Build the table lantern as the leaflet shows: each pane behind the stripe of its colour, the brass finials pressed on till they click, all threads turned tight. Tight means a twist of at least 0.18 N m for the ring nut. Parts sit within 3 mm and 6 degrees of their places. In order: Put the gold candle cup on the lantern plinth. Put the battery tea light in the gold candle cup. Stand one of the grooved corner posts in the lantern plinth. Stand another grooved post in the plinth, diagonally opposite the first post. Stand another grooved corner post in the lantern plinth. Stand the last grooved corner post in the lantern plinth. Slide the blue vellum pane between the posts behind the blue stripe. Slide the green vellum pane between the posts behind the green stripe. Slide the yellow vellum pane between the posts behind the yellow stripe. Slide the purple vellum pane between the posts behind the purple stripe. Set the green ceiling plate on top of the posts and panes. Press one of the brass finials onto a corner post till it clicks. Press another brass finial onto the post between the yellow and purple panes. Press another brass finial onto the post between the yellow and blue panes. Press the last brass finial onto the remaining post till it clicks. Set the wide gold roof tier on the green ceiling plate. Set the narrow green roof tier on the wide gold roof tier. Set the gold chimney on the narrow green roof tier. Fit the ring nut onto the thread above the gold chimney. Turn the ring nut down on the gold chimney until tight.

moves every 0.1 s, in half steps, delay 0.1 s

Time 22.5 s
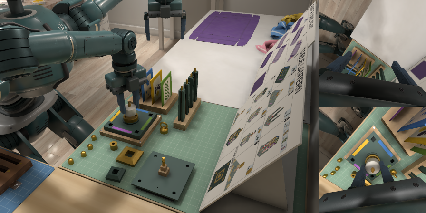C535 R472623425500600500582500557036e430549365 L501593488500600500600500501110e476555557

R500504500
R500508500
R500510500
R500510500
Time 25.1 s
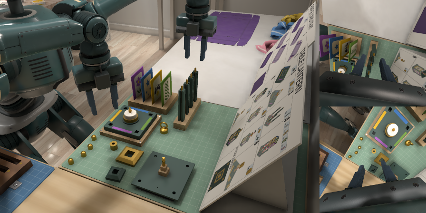C535 R458604395501600500591499541045e402544345 L523596452500600500591500458034e491552518

R453468401498520501500
R453470400500520502500e417524471
R458472405500518502500e425522479
R466476423498514500500
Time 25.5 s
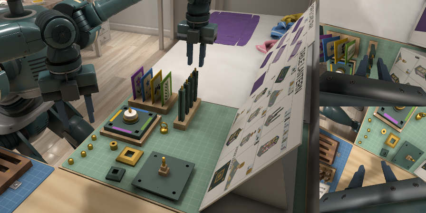C535 R448597374500600500596500526045e383550337 L524600451500600500591500458026e491553519

R474482446498510500500
R486490472
hold
hold
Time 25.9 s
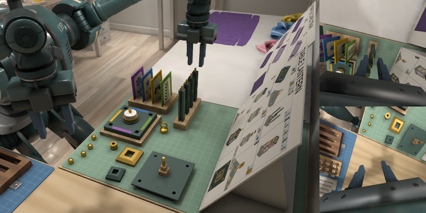C535 R442593361501600500598499519045e374554334 L524600451500600500591500458026e491553519

hold
L500524500
L500548500
L500550500e505514505
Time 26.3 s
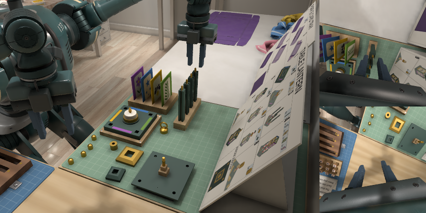C535 R442593361500600500598500519045e374554334 L524602451500600500591500458026e492554519

L500538500
L500522500
hold
hold
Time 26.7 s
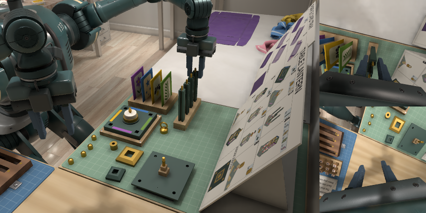C535 R442593361500600499598500519045e374554334 L524611451500600500591500458026e493557520

L500500502500500500484
hold
L500500500
hold
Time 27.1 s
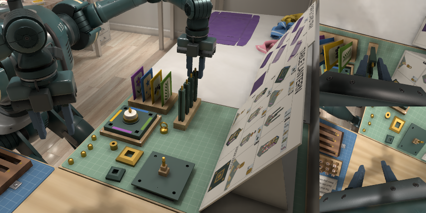C535 R442593361500600499598500519045e374554334 L524611451500600500591500458026e493557520

hold
hold
hold
hold
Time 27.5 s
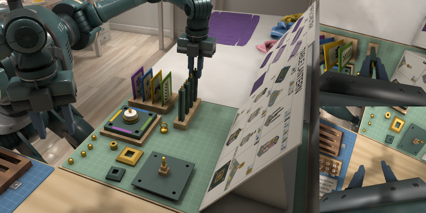C535 R442593361500600499598500519045e374554334 L524611451500600500591500458015e493557520

L500500500500500500494
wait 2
L500476500
L500450500
L500422498
L496406499e483458485
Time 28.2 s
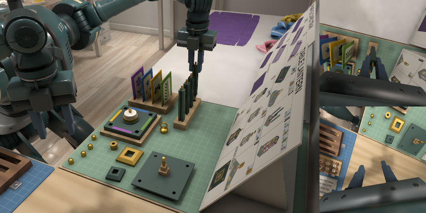C535 R442593361500600499598500519045e374554334 L524605451500600500591500458015e492555519

L473402493
L445412488
L416440483
L396470480e481468510
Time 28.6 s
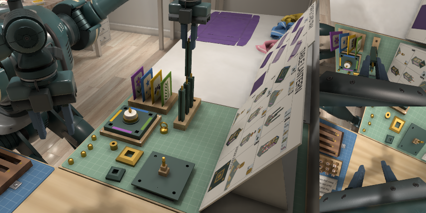C535 R442593361500600499598500519045e374554334 L518585450501600500591499458015e488547517

L386488479e482470508
L386496479e485476502
L384502477e487478495
L386508478e487478486
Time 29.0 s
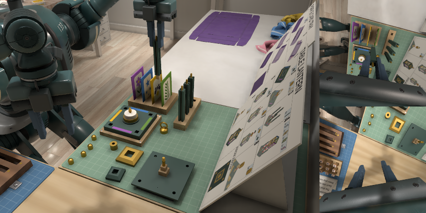C535 R442593361500600499598500519045e374553334 L491581445501600500591499458015e484540519

L388522478e488482481
L400542481e491488477
L433570487e505504481
L470590495e516520487
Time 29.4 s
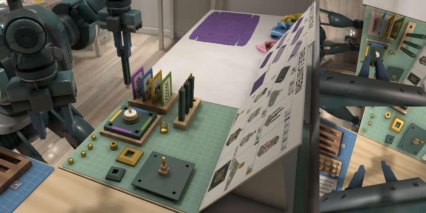C535 R442593361500600499598500519045e374554334 L470586441501600500591499458015e482536515

L490578498
L498550500
L500522500
hold
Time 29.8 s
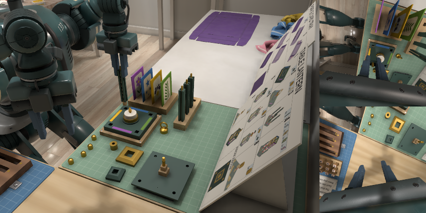C535 R442593361500600500598500519045e374554334 L466602440501600500591499458015e485540512

hold
L500500500
L500504500
L502508500
L502510500
L500510502
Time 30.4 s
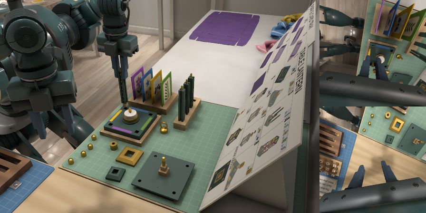C535 R442593361500600499598500519045e374554334 L466603440501600500591499458015e485541512

L500510502
L500510500
L500512500
L500512500
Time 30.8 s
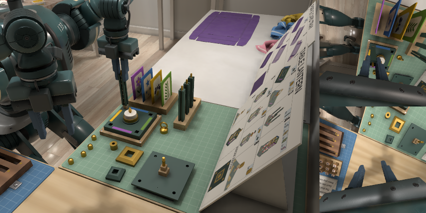C535 R442593361500600499598500519045e374554334 L466606440501600500591499458015e486542512

L500510500
L500510500
L500510500
L500510500500500500510
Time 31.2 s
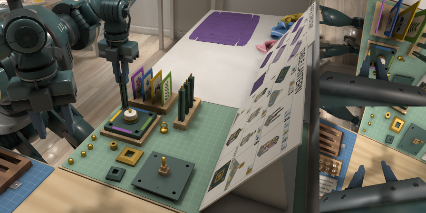C535 R442593361500600499598500519045e374554334 L466608440501600500591499458015e486543512

L500506500500500500509
hold
hold
hold
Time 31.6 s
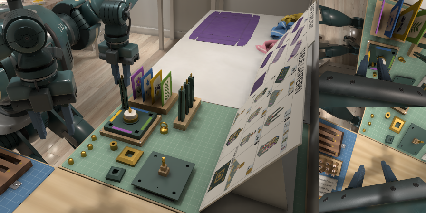C535 R442593361500600499598500519045e374554334 L466609440501600500591499458024e487543511

hold
L500476500
L500448500e485478509
L506424500e481470512
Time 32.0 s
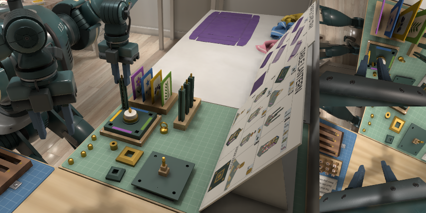C535 R442593361500600499598500519045e374554334 L466607440501600500591499457024e486543512

L521414499e483476512
L557440502e497496514
L594476503e511516515
L614502504e518528511
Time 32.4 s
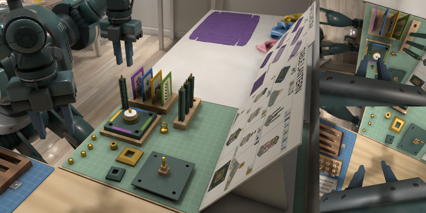C535 R442593361500600499598500519045e374554334 L469593440501600500590499457024e483538515

L614512504e517528504
L614516504e517528498
L613518504e517528490
L610520505e517526484
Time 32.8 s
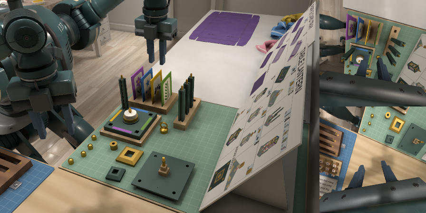C535 R442593361500600499598500519045e374554334 L497593441500600500591500458024e487544516

L604522504e514524479
L574528502
L541532500
L516520500
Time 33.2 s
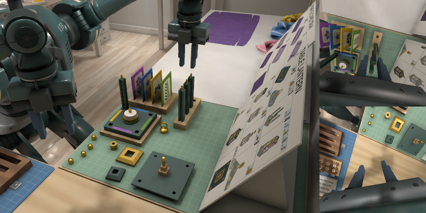C535 R442593361500600499598500519045e374554334 L518598443499600500591501458024e490550512

L504506499500500498500
hold
L498500500
hold
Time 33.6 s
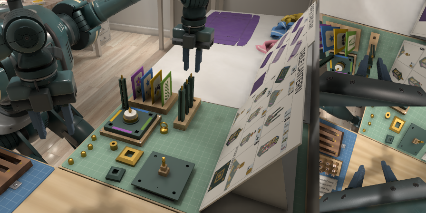C535 R442593361500600499598500519045e374554334 L520600442500600500591500458024e491551511

L500504500
L498524500
L498546500
L500550500
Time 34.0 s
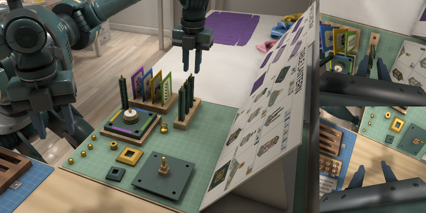C535 R442593361500600499598500519045e374554334 L519602442500600500591500458024e491552512

L498538500
L500520500
L500506500
hold
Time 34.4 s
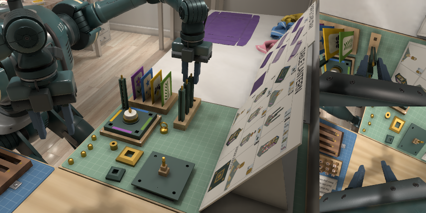C535 R442593361500600499598500519045e374554334 L519610442500600500591500458024e493556512

L500500500500500500485
hold
hold
hold
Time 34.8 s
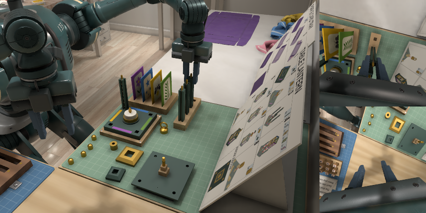C535 R442593361500600499598500519045e374554334 L519611442500600500591500458017e493556512

hold
hold
L500476500
L500446500e489472495
L500412498e484462490
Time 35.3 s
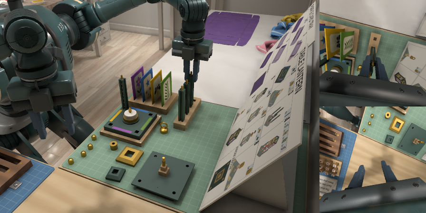C535 R442593361500600499598500519045e374554334 L519607442500600500591500458015e493555512

L500392498e481458485
L500380498e477454478
L497378497500496500500e472454470
L481394485500480500500e470456464
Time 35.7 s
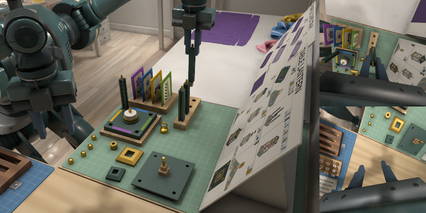C535 R442593361500600499598500519045e374553334 L519583442500600500591500458015e489546509

L460420469500458500500
L437480453500436500500
L422540441500418500500e488486483
L417564436500412500500e487488476
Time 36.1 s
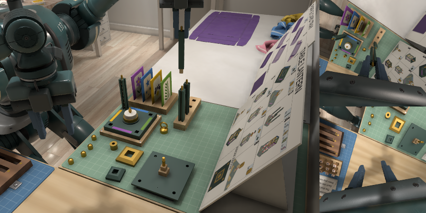C535 R442593361500600499598500519045e374553334 L509572434501600500600499494015e483538502

L415568435500410502500e485488467
L415568435500408502500e481488460
L415566435500410502500e477488453
L419566438498414500500e474490448
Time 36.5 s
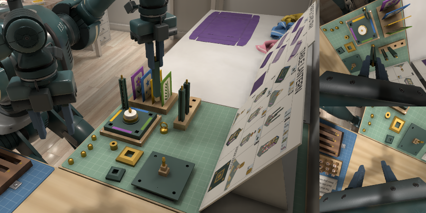C535 R442593361500600499598500519045e374553334 L493586421501600501585499552015e479535495

L425566444498420500500e472494446
L453554464500446500500e483500463
L479542484500474502500e495504480
L493522496e501504496
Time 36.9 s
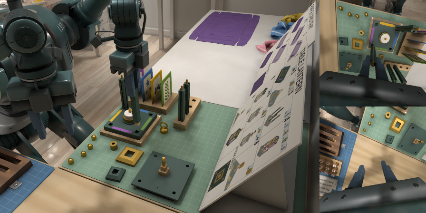C535 R442593361500600499598500519045e374553334 L477600410501600501544499590015e474534484

L498508500
hold
hold
hold
L502504500
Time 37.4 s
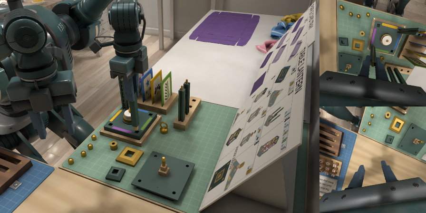C535 R442593361500600499598500519045e374554334 L477602409500600500543500590015e474535483

L502508500
L501510502
L501510502
L500510500
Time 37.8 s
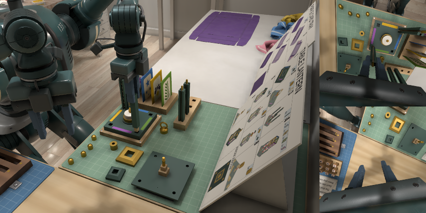C535 R442593361500600499598500519045e374554334 L477604410500600500543500590015e475535483

L500510500
L500510500
L500510500
L500510500
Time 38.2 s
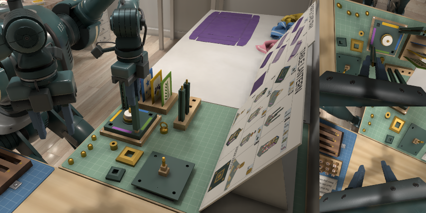C535 R442593361500600499598500519045e374554334 L477606410500600500543500590015e476536483

L500510500
L500510500
L498510500500500500510
hold
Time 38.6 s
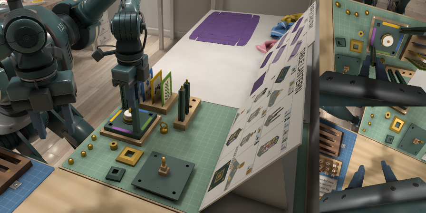C535 R442593361500600499598500519045e374554334 L477608410500600500543500590015e476537483

L500502500
hold
hold
hold
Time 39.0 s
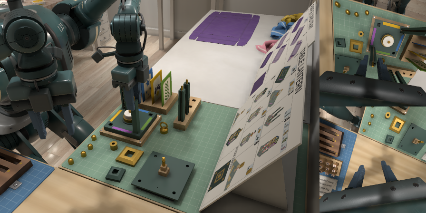C535 R442593361500600499598500519045e374554334 L477609410500600500543500590025e476537482

L500472500
L502442500500502500500
R500500500 L509418504500512500500e484476513
L522410510500528500500
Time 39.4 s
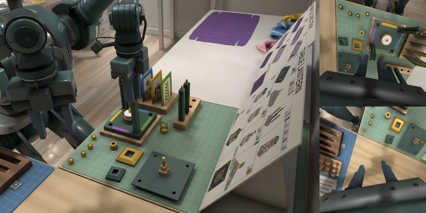C535 R442593361500600499598500519045e374554334 L477601410500600500544500590025e475536483

L543438517500556500500
L562476526500580500500e531522524
L571500530500590500500e535528525
L571506530500594498500e533532523
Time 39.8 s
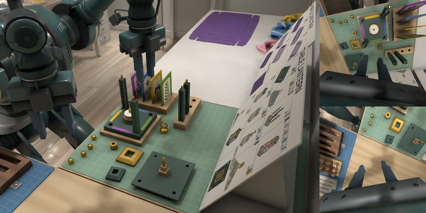C535 R442593361500600499598500519045e374554334 L486590413500600500575500567025e477536488

L571508530500596498500e532536520
L571510530500596500500e528534519
L571514530500594500500e527534517
L565524529500588498500e525534517
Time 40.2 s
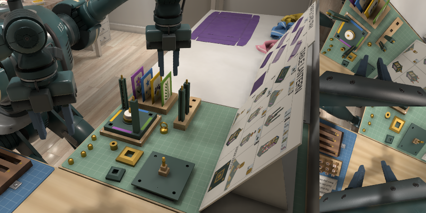C535 R442593361500600500598500519045e374554334 L503591421500600500600500492025e484543493

L543540519500558498500e519530513
L517546506500526500500e515524508
L504532501500508500500
hold
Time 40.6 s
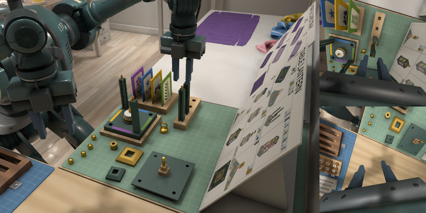C535 R442593361500600499598500519045e374554334 L511599424500600500591500458025e489550496

hold
hold
hold
L498524500
L499546498
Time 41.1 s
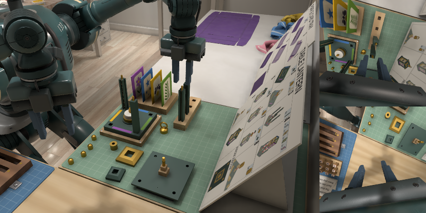C535 R442593361500600499598500519045e374553334 L511600424500600500590500457025e489550496

L500550500
L500540500
L500522500
hold
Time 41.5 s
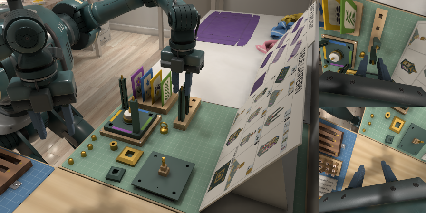C535 R442593361500600499598500519045e374553334 L511610424500600500590500457025e491555497

hold
L500500500500500500484
hold
hold
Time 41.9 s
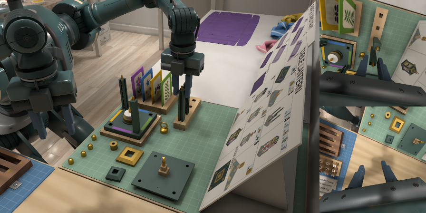C535 R442593361500600499598500519045e374553334 L511611424500600500591500457022e491555497

hold
hold
hold
L500478500500500500504e494486500
L500452500e488474499
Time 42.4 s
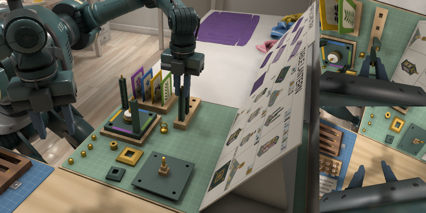C535 R442593361500600499598500519045e374553334 L511611424500600500591500457015e491555497

L496424501e484466498
L483414504e481462501
L447442514
L412486521
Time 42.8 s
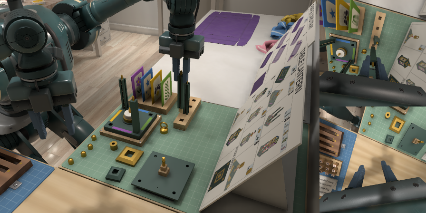C535 R442593361500600499598500519045e374553334 L509596425500600500591500457015e488548496

L403518525e498484541
L409534525e498490532
L440538516e501500519
L474534506
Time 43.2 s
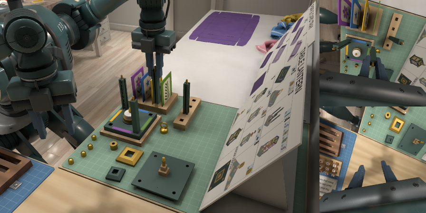C535 R442593361500600499598500519045e374553334 L490598429501600500590499457015e487544504

L494522500
L500508500
hold
hold
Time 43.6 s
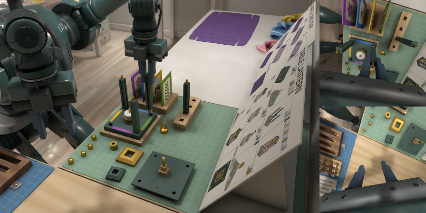C535 R442593361500600499598500519045e374554334 L487602430500600500591500457015e488545505

hold
L500504500
L500508500
L502510500
L502510500
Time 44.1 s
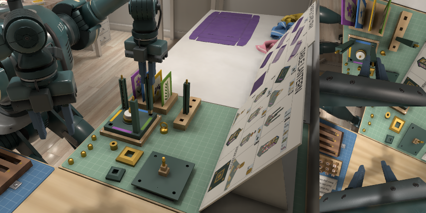C535 R442593361500600499598500519045e374554334 L487604430501600500590499457015e488546505

L500512500
L500512500
L500510500
L500510500
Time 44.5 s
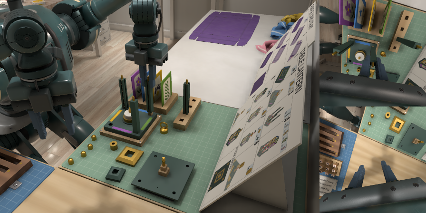C535 R442593361500600499598500519045e374554334 L487606430500600500590500457015e489547505

L500510500
L500510500
L500510500
L500508500500500500510
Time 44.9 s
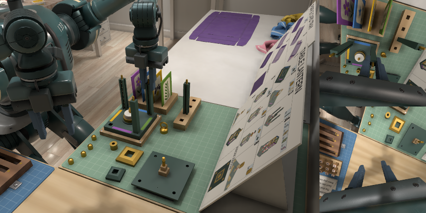C535 R442593361500600499598500519045e374554334 L487608430501600500591499457015e489548505

L500504500500500500509
hold
hold
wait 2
L500476500
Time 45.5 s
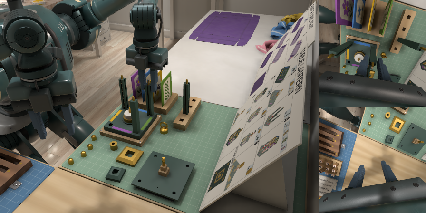C535 R442593361500600499598500519045e374554334 L487609430501600500591499458024e489548505

L500448500e487476503
L506422500e483468502
L520414501e484472500
L558446506e496492501
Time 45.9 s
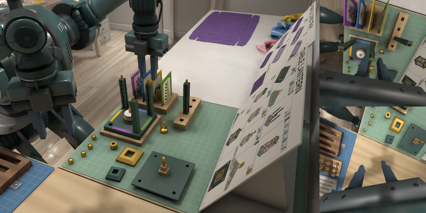C535 R442593361500600499598500519045e374553334 L488596430501600500590499457024e487544505

L595490509500500500503e508516500
L613518512e516528496
L602530511
L572536508
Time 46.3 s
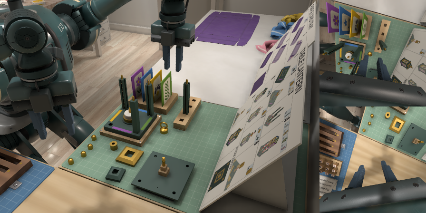C535 R442593361500600499598500519045e374554334 L508594432500600500591500458024e488546505

L540538504500500498503
L514522501500500498503
L504508501
hold
